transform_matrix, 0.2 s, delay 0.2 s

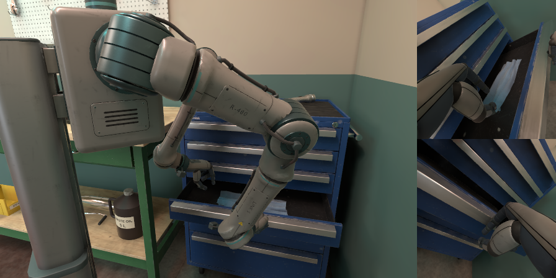R 439 -30 41, 36 23 -90, 77 47 43, 0, tips 15 38 122, 17 58 121, 6 36 86, -8 31 78, -18 32 70. L 371 164 148, 33 1 -95, -94 -2 -33, 8, tips 14 -29 122, 15 -67 123, 6 -37 87, -8 -32 78, -18 -32 70. Camera -15 -597 606, 43 85 -30, 89 -46 -2
right matrix: -0.520 0.775 0.360 0.439 0.854 0.467 0.229 -0.030 0.009 0.426 -0.905 0.041; gripper: 0.000; thumb: 0.015 0.038 0.122; index: 0.017 0.058 0.121; middle: 0.006 0.036 0.086; ring: -0.008 0.031 0.078; little: -0.018 0.032 0.070
left matrix: 0.023 -0.945 0.327 0.371 -1.000 -0.021 0.010 0.164 -0.002 -0.327 -0.945 0.148; gripper: 0.008; thumb: 0.014 -0.029 0.122; index: 0.015 -0.067 0.123; middle: 0.006 -0.037 0.087; ring: -0.008 -0.032 0.078; little: -0.018 -0.032 0.070

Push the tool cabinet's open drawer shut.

right matrix: -0.523 0.775 0.354 0.487 0.852 0.472 0.225 0.021 0.008 0.420 -0.908 0.041; thumb: 0.015 0.037 0.121; middle: 0.006 0.038 0.088; ring: -0.008 0.031 0.077; little: -0.018 0.032 0.071
left matrix: 0.022 -0.945 0.327 0.371 -1.000 -0.021 0.009 0.165 -0.002 -0.327 -0.945 0.148; gripper: 0.009; thumb: 0.015 -0.029 0.122; ring: -0.008 -0.031 0.078; little: -0.018 -0.033 0.071
